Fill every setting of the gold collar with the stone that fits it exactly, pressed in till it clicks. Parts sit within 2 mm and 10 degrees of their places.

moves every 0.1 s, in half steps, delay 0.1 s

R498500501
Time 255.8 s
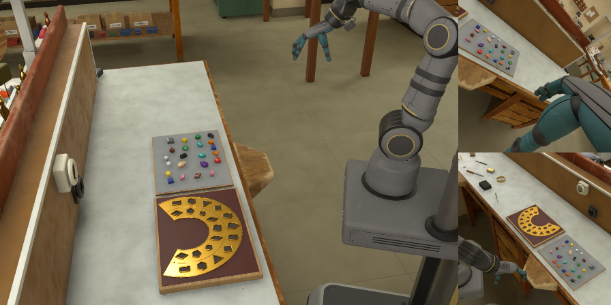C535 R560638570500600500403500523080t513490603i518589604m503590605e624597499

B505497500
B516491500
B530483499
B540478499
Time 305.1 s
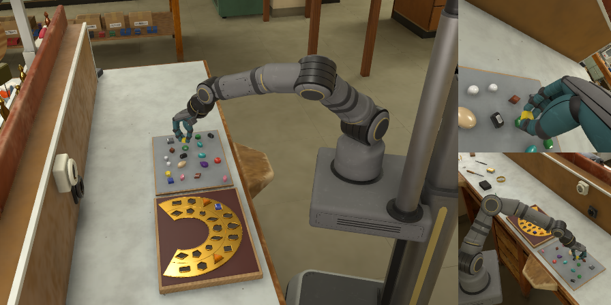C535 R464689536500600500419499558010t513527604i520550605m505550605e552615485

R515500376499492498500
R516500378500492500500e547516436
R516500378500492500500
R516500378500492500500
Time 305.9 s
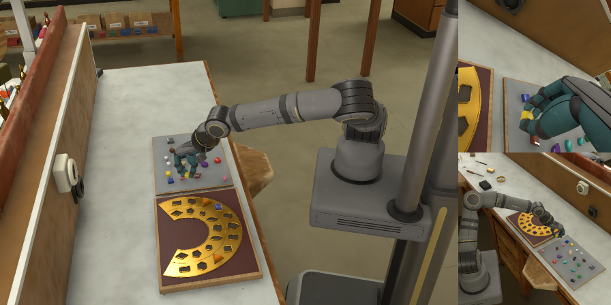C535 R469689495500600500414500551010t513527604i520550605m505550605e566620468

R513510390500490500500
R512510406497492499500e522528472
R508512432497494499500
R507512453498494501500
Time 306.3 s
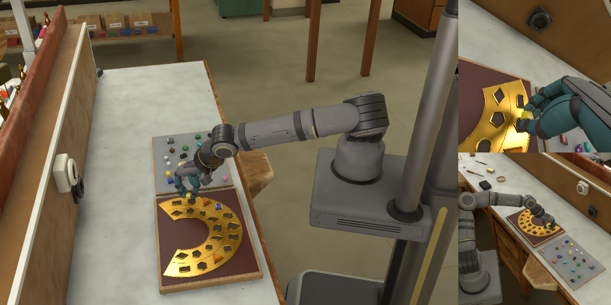C535 R472691474500600500411500545010t513527604i520550605m505550605e573626461

R502508477500496500500
hold
hold
R499500503
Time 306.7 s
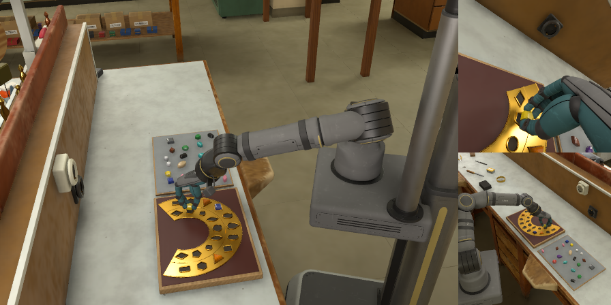C535 R472692469500600500410500544010t513527604i520550605m505550605e573627460

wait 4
R499498503
hold
hold
R497504504
R498508505500502500500
R498512505
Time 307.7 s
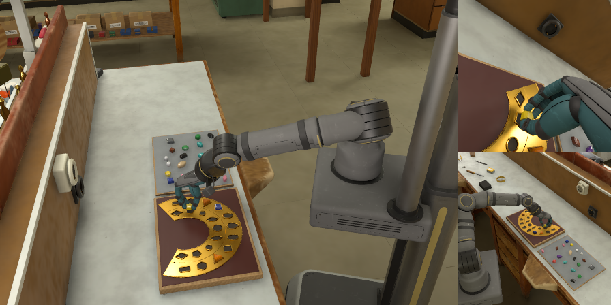C535 R472693469500600500410500544010t513527604i520550605m505550605e573627460

R499512503
R499512503
R499512503
hold
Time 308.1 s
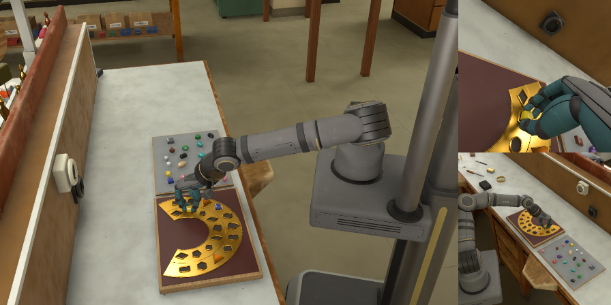C535 R472695469500600500410500544010t513527604i520550605m505549605e572628459

hold
hold
Rt500504499i500498500m500499500
R499502503t500501500i500500501m500500501
R501500502t500499500i500501500m500501500
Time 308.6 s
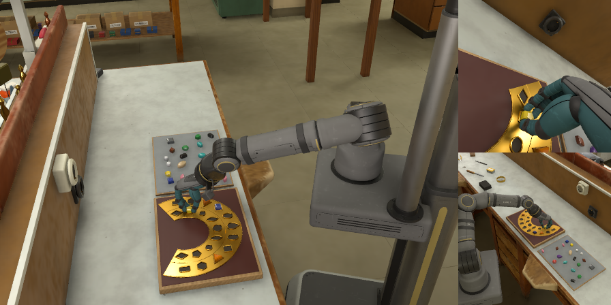C535 R472695469500600500410500544010t513527605i520550606m505549604e572628459

R501498502t500498500i500502499m500502500
Rt500498500i500503499m500503500
R501494502499500498500t500497500i500503500m500504500
R501482502497500495500t500497500i500505500m500505500
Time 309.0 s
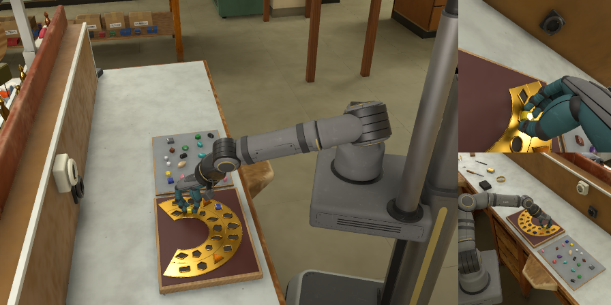C535 R472695469500600500410500544014t513525605i520552605m505551605e573628459

R501472502495500489500
R512476503491500486500m500503501
R524486504491500486500
R526496503
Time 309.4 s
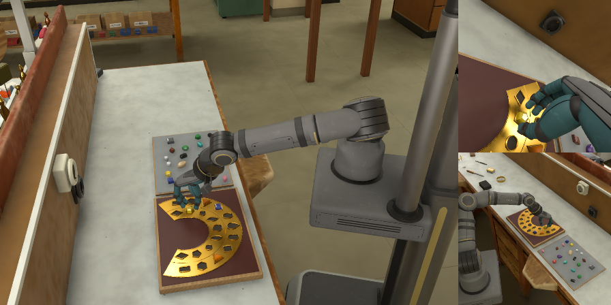C535 R473691469506600497411507544022t513522605i520556605m505556605e572624462

R514498502497500495500
hold
hold
hold
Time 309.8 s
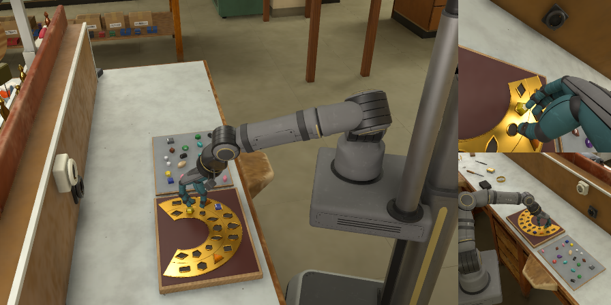C535 R476691469510599495411511544022t513522605i520557605m505557605e572623463

R501504502
R501510502
R499514503
R499516503
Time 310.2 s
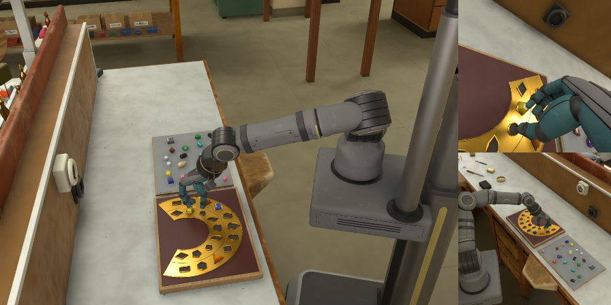C535 R476692469509599495411510544022t513522605i520556605m505557605e572623463

R499518503
R501520502i500502501
R501522502i500504502
R503522501
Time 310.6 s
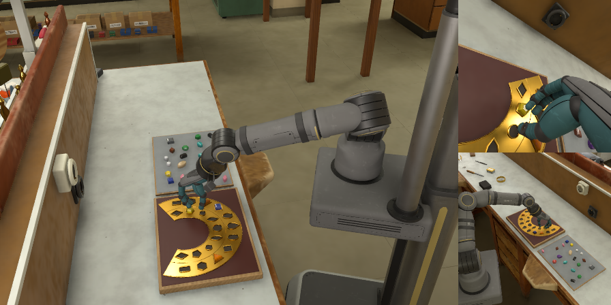C535 R475693470508600495411509544020t513522605i520553604m505557605e572624462

Ri500506502
Ri501507503
R505522502i501508503
Ri501509503
Ri501510503
R504520500i501511503
R504504500i501512503
R504488503i501513502
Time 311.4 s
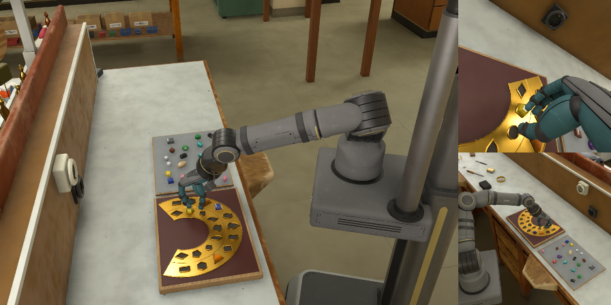C535 R475692470507600495411509544020t513522605i520553605m505557605e572624462

R496484515501496497500i501513502
R484482532503490501500i501510501
R471486556502484504500i500497499
R460488576502480504500i499492499
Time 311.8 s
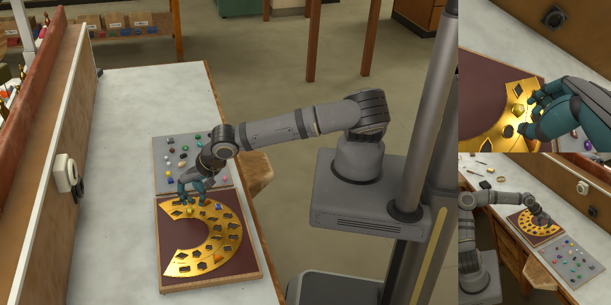C535 R474690473508600497409509541027t513522605i521566607m505557605e571621465

R449492599501480506500i499492499e449472550
R441496614501478506500
R438502624501478506500
R437506624503478505500
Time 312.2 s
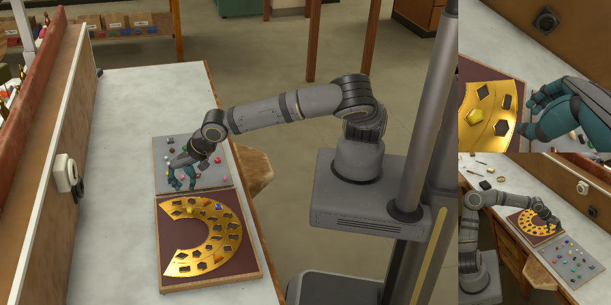C535 R465689489506600498405506529023t513522605i520557606m505557605e560616476

R442512613502478508500
R451516598502478508500
R464520574501482506500
R475520551501484506500
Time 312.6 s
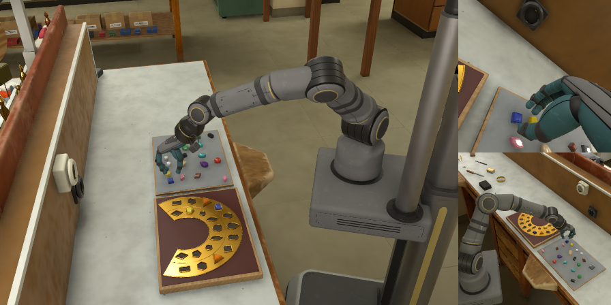C535 R455691508502600500401502516022t513522605i520557606m505557605e550614490

R486514526
R494506511
hold
hold
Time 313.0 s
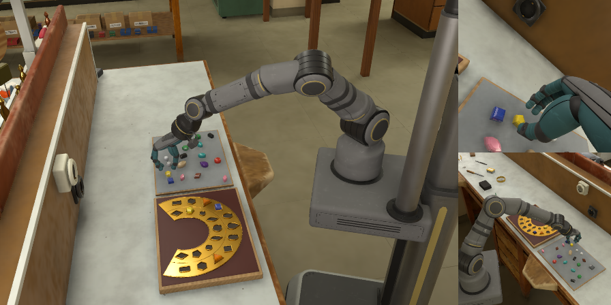C535 R452694513500600500401500511022t513522605i520557606m505557605e547614494

hold
hold
R502500499
R502502499
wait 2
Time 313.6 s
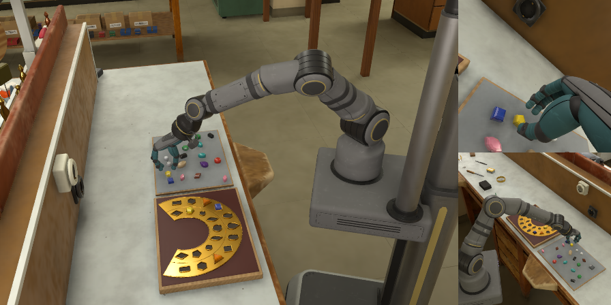C535 R453694513500600500401500511022t513522605i520557606m505557605e547614493

hold
R502508504
R502516504
R502522504
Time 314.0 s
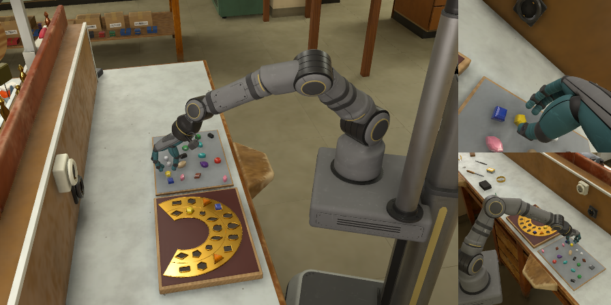C535 R453695513500600500401500511022t513522605i520557606m505557605e547614494

R501522502
R501520502
R501514502
R501508502
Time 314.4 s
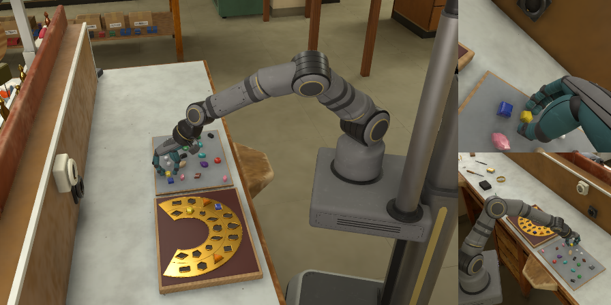C535 R453699513500600500401500511022t513522605i520557606m505557605e546615494

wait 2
Rt500503500i500496500m500497500
Rt500505500i500493500m500495500
Rt500505500m500495500
Rt500506500i500492499m500494500
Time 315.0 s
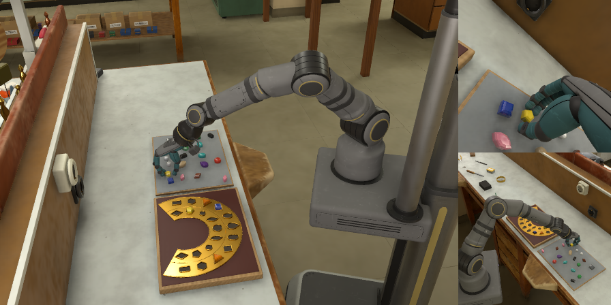C535 R453699513500600500401500511016t513525605i520554606m505553605e546615494

Rt500505500i500492499m500494500
Rt500501500i500496500m500494500
Rt500505499i499497499m500498499
Rt501508497i499497498m500498498
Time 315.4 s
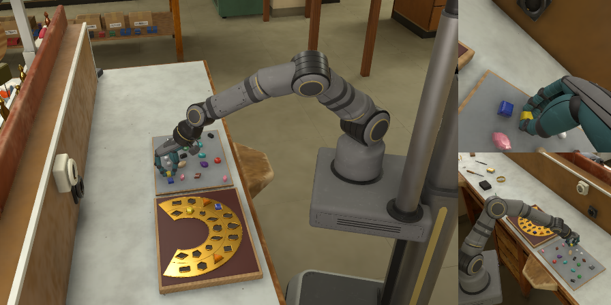C535 R453699513500600500401500511010t512526605i520549606m506549606e546615494

hold
hold
hold
hold
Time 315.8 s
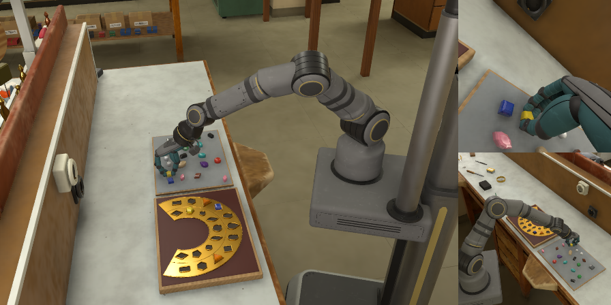C535 R453699513500600500401500511010t513527604i520549605m506550605e546615494

R498482501
R499464498
R503454488500492500500
R511460473500484500500
R519466447500474500500e527478496
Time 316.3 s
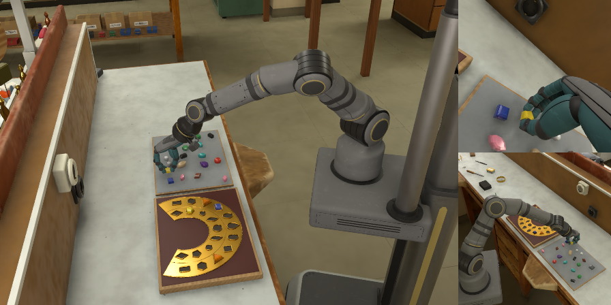C535 R453694512500600500400500509010t513527604i520549605m506550605e549613494

R525470422500468500500
R532480399499466498500
R536490384499464498500
R541496375500464500500
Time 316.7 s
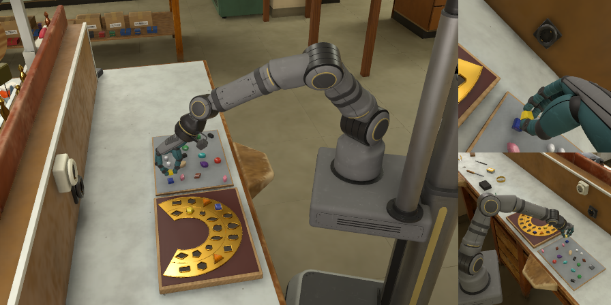C535 R458689498500600500400500490010t513527604i520549605m506550605e555609493

R541498370500464500500
R541500370500464500500
R540500373499464498500
R542500372497464499500
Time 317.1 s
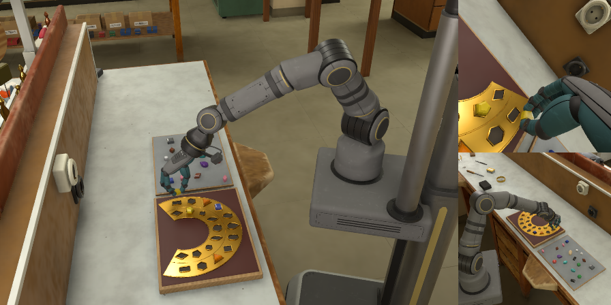C535 R465689475500600501405500468010t513527604i520549605m506550605e559607490

R542498372497464499500e515504475
R541500370498464501500
R540504373500464500500
R536508384500464500500
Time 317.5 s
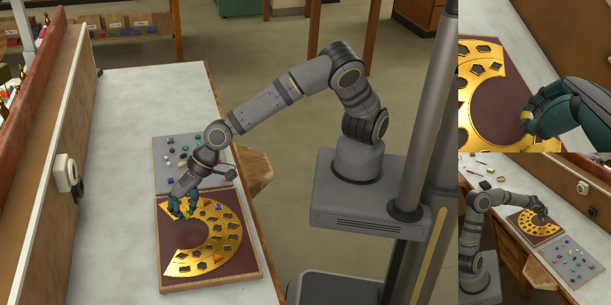C535 R473689452500600500414500448010t513527604i520549605m506550605e562608485

R533510401499464498500
R523512427497468499500
R516512453497474499500
R509508476498484501500
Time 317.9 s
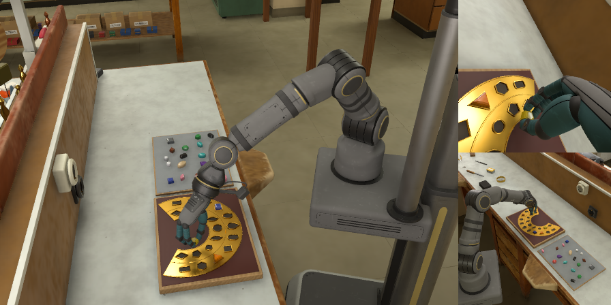C535 R478691435501600500427501432010t513527604i520549605m506550605e560611483

hold
hold
hold
hold
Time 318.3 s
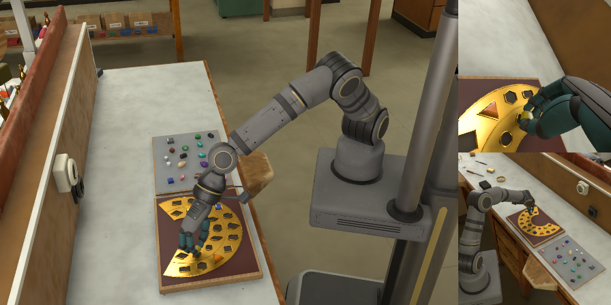C535 R479692433500600500430500428010t513527604i520549605m506550605e559611483

hold
R499498503
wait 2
R497502504501502502500
R497508504500504504500
R497512504500504504500
R499514503
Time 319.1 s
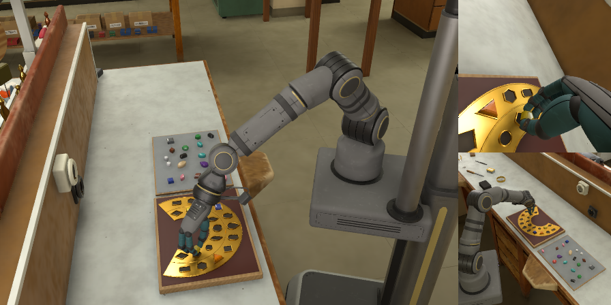C535 R478693433498600500429499429010t513527604i520549605m506550605e559611483

R499512503501502502500
R501512502
hold
hold
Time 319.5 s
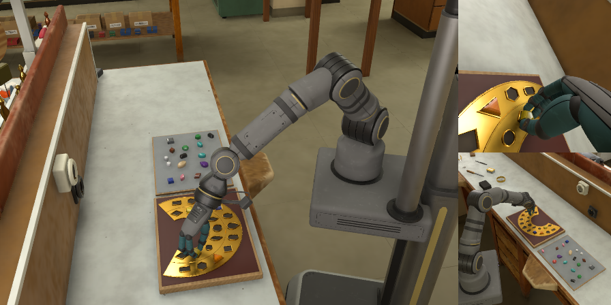C535 R478695433497600500429498430009t513527604i520550605m506550605e559612482

hold
Rt501503499i499498499m500498499
R501502502t500501500i500500501m500500501
R502500504t500499500i500501500m500501500
R502498504t500499500i500502500m500502500
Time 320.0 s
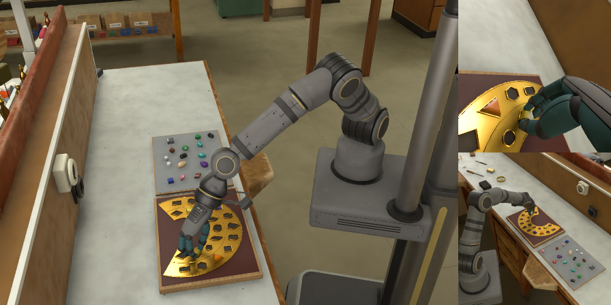C535 R478695433497600501429498430011t513526605i520550606m506550605e559612482

R502496504t500498500i500502499m500503500
R501492502499500498500t500497500i500503500m500504501
R499482503502500495500t500496500i500506500m500506500
R499474503507500488500i500504500m500504500
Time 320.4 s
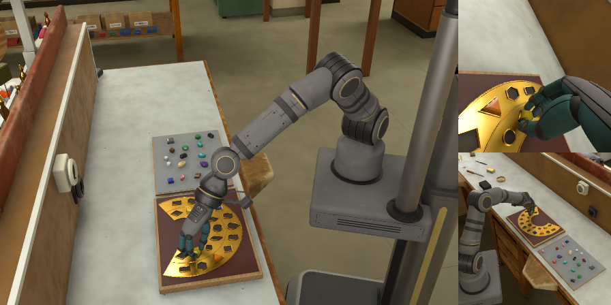C535 R478694433498600500429499430017t513524605i520553606m506553605e559611482

R502478514510500484500
R507486525512500483500
R507494525
hold
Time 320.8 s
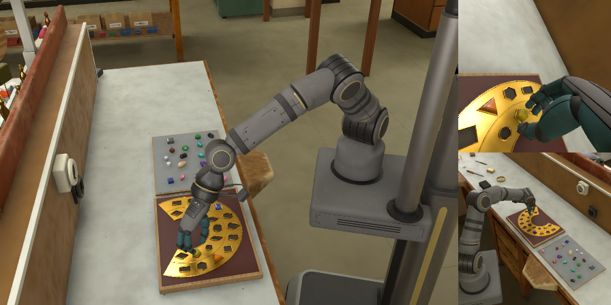C535 R479691436507600506429509430022t513522605i520557605m506557605e560612481

hold
hold
R500504504
R498510505
R497514504
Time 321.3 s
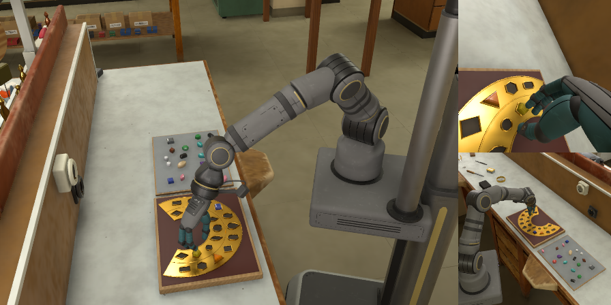C535 R480691437508599507429510430022t513522605i520557605m506557605e560612481

R497516504
R499518503
R500522504i499502501
R500524504i499503501
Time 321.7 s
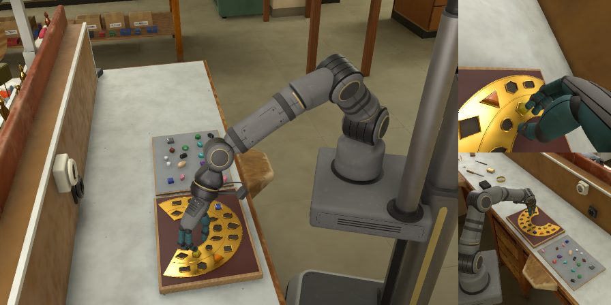C535 R479692436507600506429509430021t513522605i520554604m506557605e559612481

R500524504i500504501
Ri500506502
hold
Ri500508503
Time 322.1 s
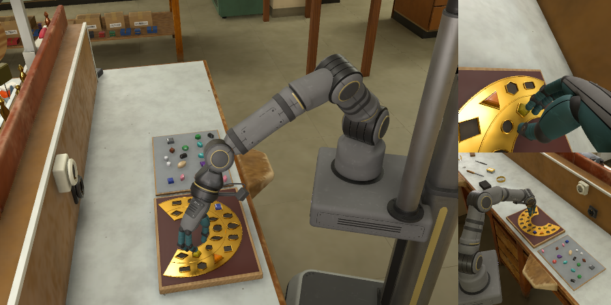C535 R479693436506600505429508430020t513522605i519553604m506557605e559612481

Ri500509503
hold
R502520508i501510503
R502510508i501511503
R502496508i501512503e508500494
R501480506496500506500e516486506
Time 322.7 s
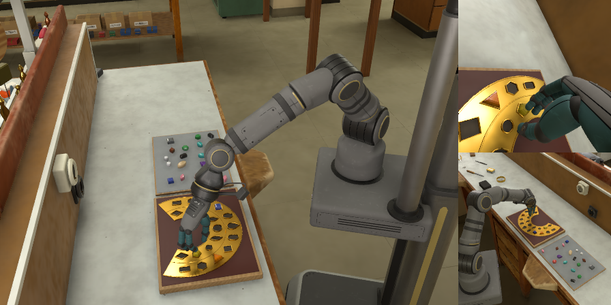C535 R480692436507600506429509430021t513522605i520555605m506557605e559612481

R500464504489502514500i501510501
R500466504489502514500i500501500
R503478505i500494499
R500494504i500493499
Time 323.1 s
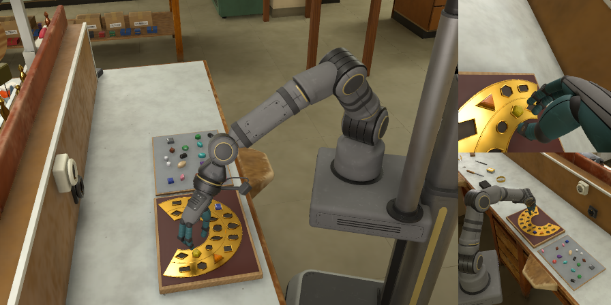C535 R479687437500600501428501430026t513522605i520564607m506557605e562608484

hold
hold
Rt500499500i499500500
Rt500493501i499509501m499494497
Rt500481501i497520501m499484482
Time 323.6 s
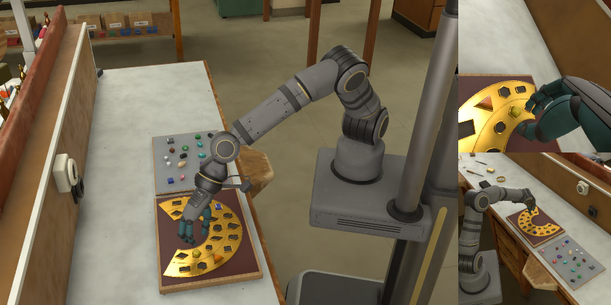C535 R479687437500600501428501430023t513521605i520558606m506557605e562608484

Rt500473500i497527499m499482468
Rt500475498i496522497m499489466
Rm500495479
Ri496504498m501499490
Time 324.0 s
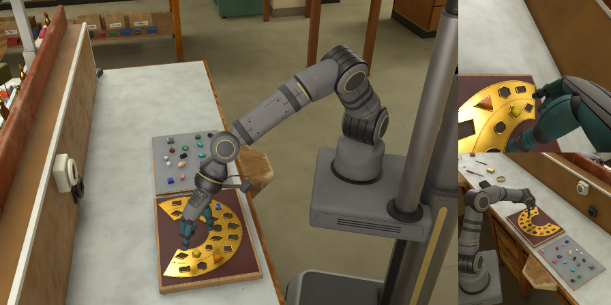C535 R479687437500600501428501430056t513494604i516587605m504537570e562608484

Rm501499495
Rm501500497
Ri499501500
R500498504t500508501i499492501
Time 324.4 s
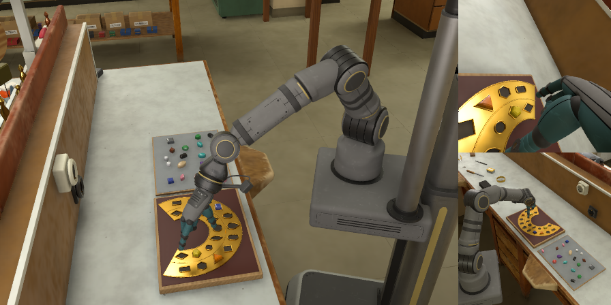C535 R479687437500600501428501430061t513489603i513589604m505536563e562608484

R497500517t500514501i500486501
R494500534497502499500t500515501i500485501
R489502558497504499500t500513500i500487500
R488504578498506501500t500513500i500487500
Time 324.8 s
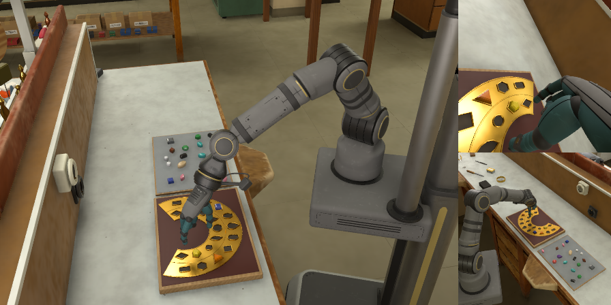C535 R479687440500600500428500431039t513503605i513574605m505536563e562608486

R483506601500506500500t500503500i500498500
R479506616500506500500t500506500i500495500m500500498
R478506623500506500500t500501500i500497500m500500499
R478504627500506500500t500503500i500495500
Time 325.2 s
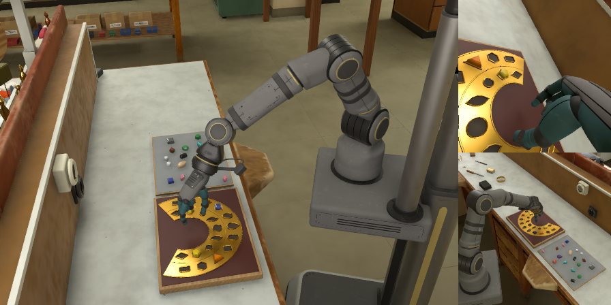C535 R475689460500600500425500434025t513513605i513565605m505536562e560605495

R480502626500506500500t500504500i500497500m500500501e489496534
R478500627502506499500t500504500i500498500
R479500625502506499500t500502500i500498500
R479498625500508500500t500505499i500493499m500500498
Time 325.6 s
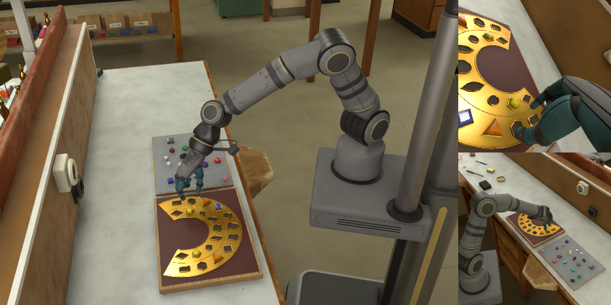C535 R471689482500600500423500437020t513516605i513561605m505536562e558604501

R480500626t500501500i500499500m499500500
R478500627500506500500t500506499i500496499m500500499
R478500627500506500500t500499500i500503500m500500501
R477500626500508500500
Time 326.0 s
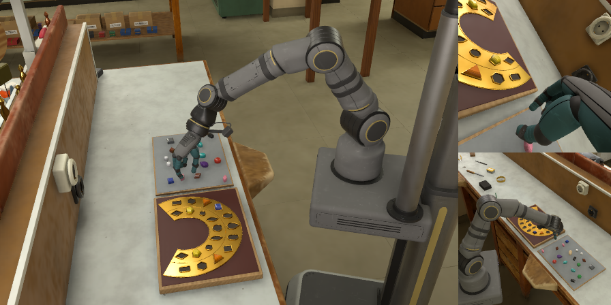C535 R467689504500600500420500440015t513520604i513558605m505536562e554606507

R479502625i500503501
R480506622500506500500e461528529
R482514612500506500500
R485520595502508499500
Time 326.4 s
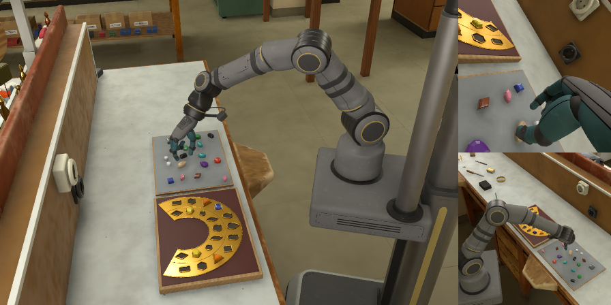C535 R464690525500600500418500443019t513517604i513561606m505536562e547610512

R489522571
R492520548500506500500
R496514524
R498506510
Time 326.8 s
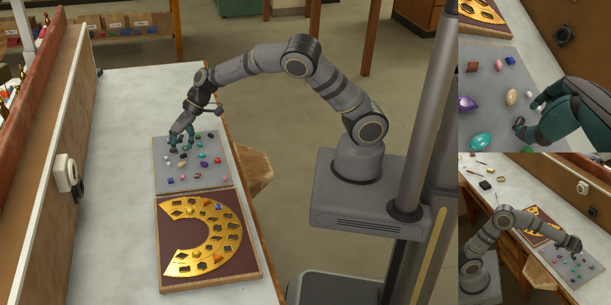C535 R462694535501600500416500445019t513517604i513561606m505536562e543614516

hold
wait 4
R502500499
hold
hold
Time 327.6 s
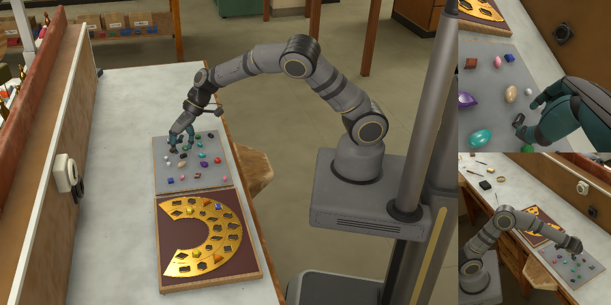C535 R462694535500600500416500446019t513517604i513561606m505536562e543614516

hold
R498500501
R498508501
R501516502
R501522502
